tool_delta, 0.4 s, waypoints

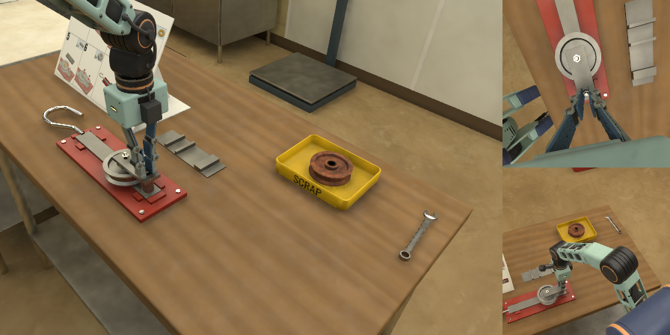R -181 535 643, 0 100 0, 68 1 74, 12. Base. Camera 619, 4 63 77, 100 -6 0

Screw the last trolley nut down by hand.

R500498503500499569488 B500500500
